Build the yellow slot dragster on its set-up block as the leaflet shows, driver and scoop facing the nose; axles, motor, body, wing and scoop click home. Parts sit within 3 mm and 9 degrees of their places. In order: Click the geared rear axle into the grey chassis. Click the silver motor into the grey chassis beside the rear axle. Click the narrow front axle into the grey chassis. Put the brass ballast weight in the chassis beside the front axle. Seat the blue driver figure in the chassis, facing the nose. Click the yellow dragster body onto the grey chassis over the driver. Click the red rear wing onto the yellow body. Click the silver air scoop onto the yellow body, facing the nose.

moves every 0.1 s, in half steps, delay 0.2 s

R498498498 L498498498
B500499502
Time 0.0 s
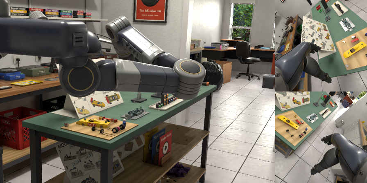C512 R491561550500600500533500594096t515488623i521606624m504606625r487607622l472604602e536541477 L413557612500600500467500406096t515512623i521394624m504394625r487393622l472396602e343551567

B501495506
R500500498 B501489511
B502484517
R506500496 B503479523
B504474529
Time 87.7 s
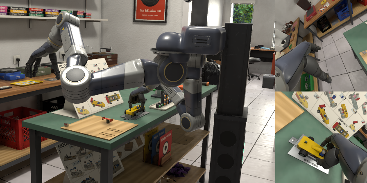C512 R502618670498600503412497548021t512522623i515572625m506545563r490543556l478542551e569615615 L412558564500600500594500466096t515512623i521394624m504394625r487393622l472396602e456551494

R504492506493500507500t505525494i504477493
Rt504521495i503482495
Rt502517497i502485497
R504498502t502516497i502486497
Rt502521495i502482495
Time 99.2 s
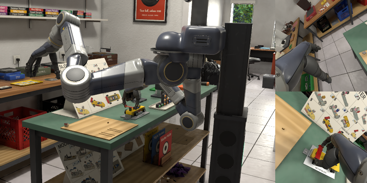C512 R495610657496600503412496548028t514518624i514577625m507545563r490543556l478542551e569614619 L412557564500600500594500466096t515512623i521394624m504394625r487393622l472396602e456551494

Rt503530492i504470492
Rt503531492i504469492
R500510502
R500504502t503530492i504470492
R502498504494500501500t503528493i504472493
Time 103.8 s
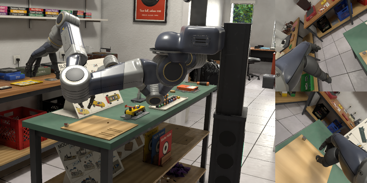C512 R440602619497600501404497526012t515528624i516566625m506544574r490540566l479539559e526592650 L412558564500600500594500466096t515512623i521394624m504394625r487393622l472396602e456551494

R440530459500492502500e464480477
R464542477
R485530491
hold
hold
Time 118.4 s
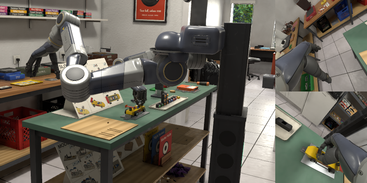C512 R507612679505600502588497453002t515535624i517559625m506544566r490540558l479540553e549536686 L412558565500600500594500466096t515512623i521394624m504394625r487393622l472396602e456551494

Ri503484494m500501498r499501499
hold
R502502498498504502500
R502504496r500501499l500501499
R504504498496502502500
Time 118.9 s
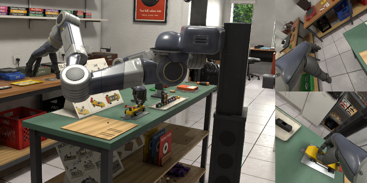C512 R507611679505600502588496452002t515535624i516559625m507545562r490541557l478541552e549536686 L412557565500600500594500466096t515512623i521394624m504394625r487393622l472396602e456551494

R504506500494502503500
R504504500
R504500500
hold
hold
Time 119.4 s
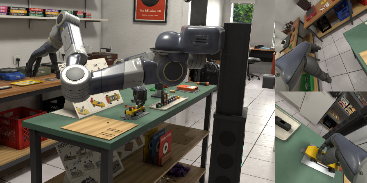C512 R507613679503600499587496450002t515535624i516559625m507545562r490542556l478542551e550537686 L412557565500600500594500466096t515512623i521394624m504394625r487393622l472396602e456551494

R502502500t502512496i502488496r500501500
Rt501504499i501496499
Rt500499500i500501500r500499500
R502498500t500498500i499502500r500499500
R502486500t500497500i499503500
R502472498t500496500i499504500e502478498
R502460498t500494500i499506500m500499505r500499502l500498504
R502456498m500500505r500499506l500499503
R502470498m500500506r500499505l501498506
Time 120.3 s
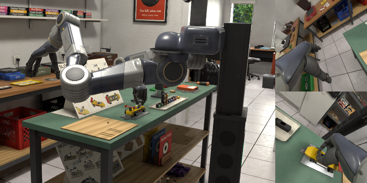C512 R507610680503600499587496450008t515531624i516563625m507545562r490542556l478542551e551535686 L412558565500600500594500466096t515512623i521394624m504394625r487393622l472396602e456551494

Rm500500503l500500503
Rt500499500m500498505r500500502l500500503
Rr500500502l500500502
Rm500499504
R502490498r500500502e498494500 L502490498e500492502
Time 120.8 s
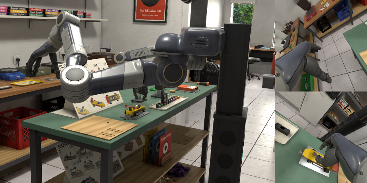C512 R507604680503600499587496450015t515526624i515568625m507544569r490540562l478540557e552532686 L412557565500600500594500466096t515512623i521394624m504394625r487393622l472396602e456551494

R502476498m500501502r500500502l500500501e498478500 L502476498e500478502
R504462498r500500502e498464500 L504462498e500462502
R502452498r500500502e498454500 L504452498e498452502
R502442498l501499501e498450498 L502442498e498446504
R502444498e498452498 L502444498e498450504
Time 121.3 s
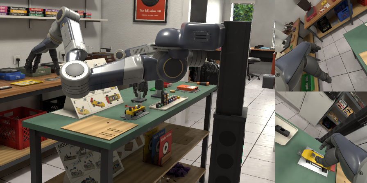C512 R507599680504600499587496450015t515526624i515568625m507543574r490540565l478540559e552527686 L412553565500600500594500466096t515512623i521394624m504394625r487393622l472396602e456546494

R502454498e498458500 L502454498e498456502
R500458498e496460500 L502458498e500458502
R500458498e496460500 L502458498e500458502
R502460498e496460500 L502462498e500460500
R502472498e496466500 L502472498e502468498
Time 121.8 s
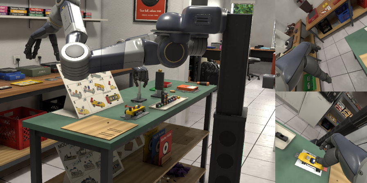C512 R507586680504600499587496450015t515526624i515568625m507544574r490540566l479539560e552514686 L412540565500600500594500466096t515512623i521394624m504394625r487393622l472396602e456532494

R502488498 L502486498
hold
R502498500
hold
hold
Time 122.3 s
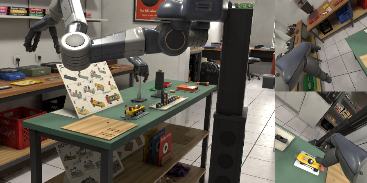C512 R507579679504600499587496450015t515526624i515568625m507544574r490540566l479539560e552507686 L412533565500600500594500466096t515512623i521394624m504394625r487393622l472396602e456526494

hold
hold
hold
hold
hold
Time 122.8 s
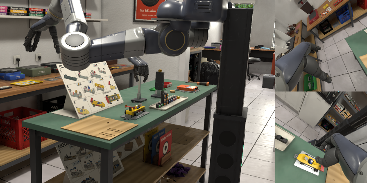C512 R507579680504600499587496450015t515526624i515568625m507544574r490540566l479539560e552507686 L412532565500600500594500466096t515512623i521394624m504394625r487393622l472396602e456526494

hold
hold
hold
hold
hold
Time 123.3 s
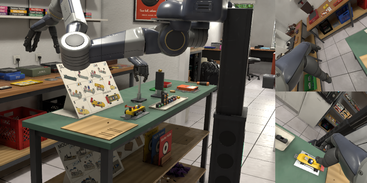C512 R507579680504600499587496450015t515526624i515568625m507544574r490540566l479539560e552507686 L412533565500600500594500466096t515512623i521394624m504394625r487393622l472396602e456526494

done
